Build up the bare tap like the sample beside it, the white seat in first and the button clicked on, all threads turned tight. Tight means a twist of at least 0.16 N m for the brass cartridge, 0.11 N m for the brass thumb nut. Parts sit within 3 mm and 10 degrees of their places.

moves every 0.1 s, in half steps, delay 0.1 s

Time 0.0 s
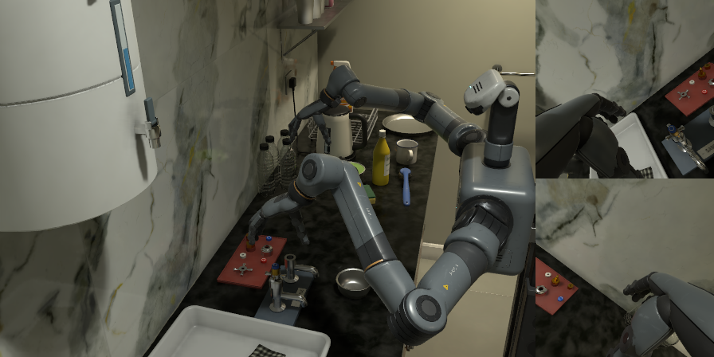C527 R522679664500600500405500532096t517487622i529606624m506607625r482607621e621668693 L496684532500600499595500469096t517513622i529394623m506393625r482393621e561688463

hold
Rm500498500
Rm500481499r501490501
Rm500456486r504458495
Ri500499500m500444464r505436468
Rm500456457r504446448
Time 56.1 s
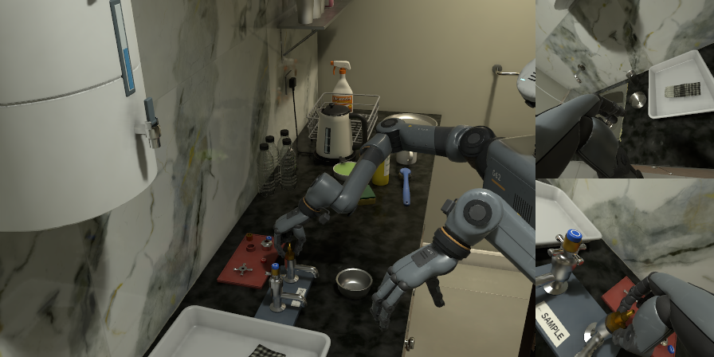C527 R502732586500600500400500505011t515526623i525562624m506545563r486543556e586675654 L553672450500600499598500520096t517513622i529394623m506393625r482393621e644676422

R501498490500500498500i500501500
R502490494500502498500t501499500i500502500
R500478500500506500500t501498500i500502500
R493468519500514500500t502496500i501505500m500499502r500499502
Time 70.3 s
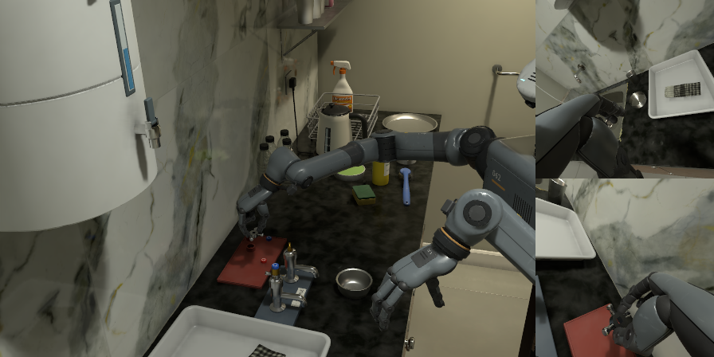C527 R478717594499600500402500479009t516529623i525564624m506544564r487542557e580679646 L553672450500600500598500520096t517513622i529394623m506393625r482393621e644676422

R574488473500536498500e518496521
R570506473500536498500e511502511
R561518478500534498500
R545524483500526498500
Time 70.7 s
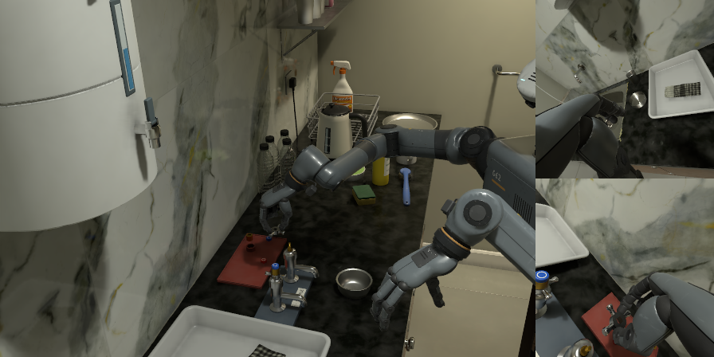C527 R495713587499600500400499507009t516529623i525564624m506545563r486543557e584678650 L553672450500600500598500520096t517513622i529394623m506393625r482393621e644676422

R529524488500518498500
R516522495500512498500
R506516498500506500500
hold
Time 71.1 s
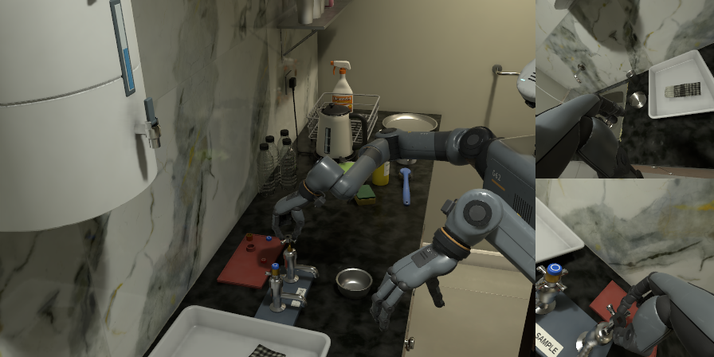C527 R502718585500600500402500522009t516529623i525564624m506545563r486543557e584681650 L553672450500600500598500520096t517513622i529394623m506393625r482393621e644676422

hold
hold
R502500500500506498500
R506502500500516498500
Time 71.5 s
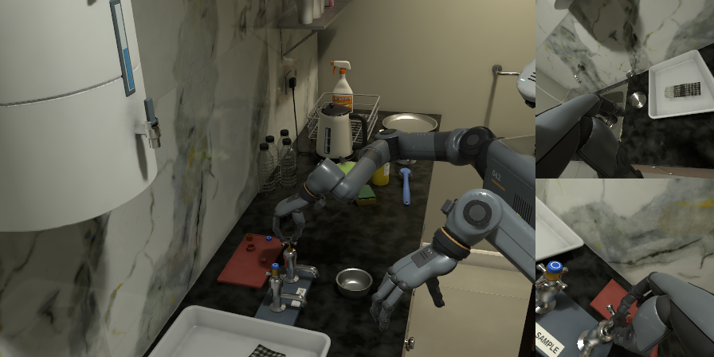C527 R502719585499600500403499523009t516529623i525564624m506545563r486543557e584682650 L553672450500600500598500520096t517513622i529394623m506393625r482393621e644676422

R508504499500516498500
R504506500
R500510500
R500512502
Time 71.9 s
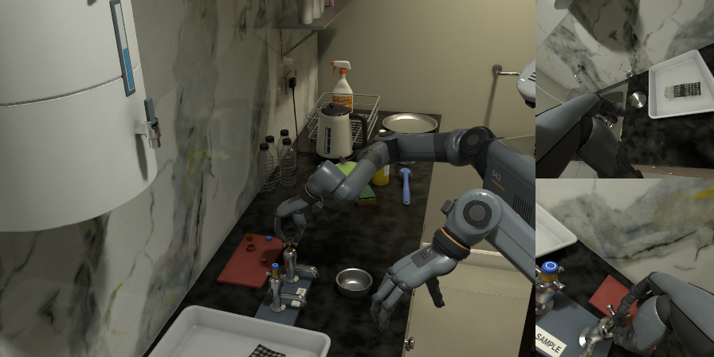C527 R503720585501600500405501531009t516529623i525564624m506545563r486543557e583683648 L553672450500600500598500520096t517513622i529394623m506393625r482393621e644676422

R502512502
R502510500
R500510498
R500510500
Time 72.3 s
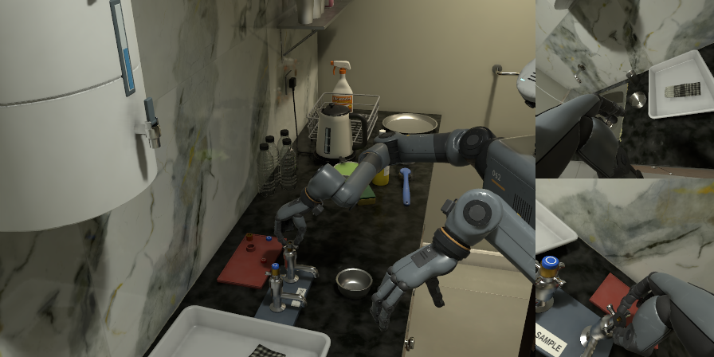C527 R503722585501600500405501531009t516529623i525564624m506545563r486543557e583684649 L553672450500600500598500520096t517513622i529394623m506393625r482393621e644676422

R500500500
hold
hold
hold
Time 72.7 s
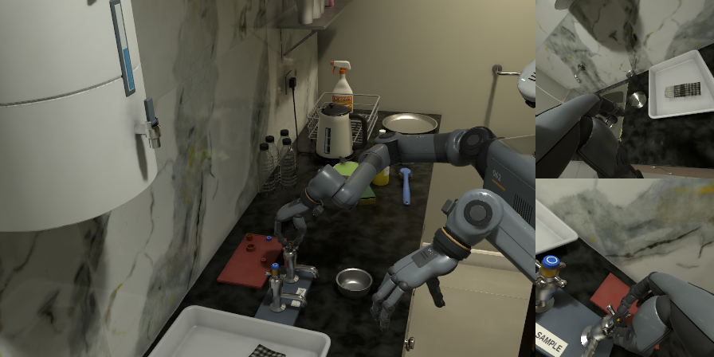C527 R503723585501600500405501531009t516529623i525564624m506545563r486543557e583684648 L553672450500600500598500520096t517513622i529394623m506393625r482393621e644676422

hold
hold
hold
R500500500500494500500
R500500500500482500500
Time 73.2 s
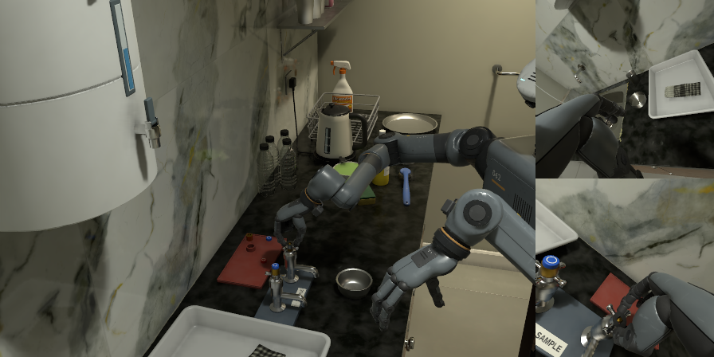C527 R503723585501600500405501531009t516529623i525564624m506545563r486543557e583684648 L553672450500600500598500520096t517513622i529394623m506393625r482393621e644676422

R500502500500474500500
R500502502500472500500
R502502502500488500500
R502502500500510500500
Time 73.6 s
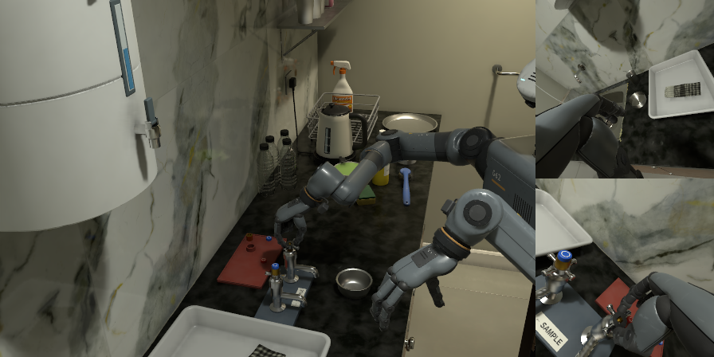C527 R503723585501600500401501514009t516529623i525564624m506545563r486543557e586683651 L553672450500600500598500520096t517513622i529394623m506393625r482393621e644676422

R502502500500524500500
R502502500500528500500
R502502500500528500500
R502502500500528500500
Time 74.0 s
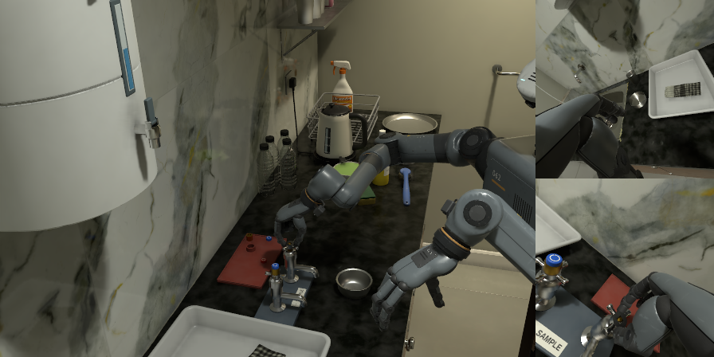C527 R503723585500600500405500530009t516529623i525564624m506545563r486543557e584684649 L553672450500600500598500520096t517513622i529394623m506393625r482393621e644676422

R502502500500528500500
R502502500500526500500
R502502500502520498500
hold
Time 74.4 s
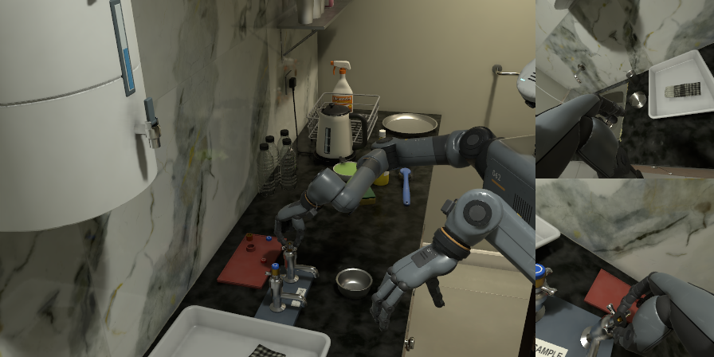C527 R503723585500600500413500549009t516529623i525564624m506545563r486543557e581686645 L553672450500600500598500520096t517513622i529394623m506393625r482393621e644676422

R502502500500502500500
R502502500
hold
R502502500500506500500
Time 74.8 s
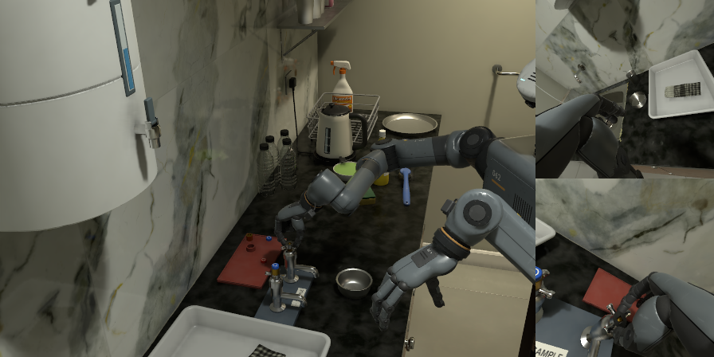C527 R503723585500600500414500551009t516529623i525564624m506545563r486543557e581687644 L553672450500600500598500520096t517513622i529394623m506393625r482393621e644676422

R502502500500514498500
R502502498500520498500
R502502498500522500500
R502502500500522500500
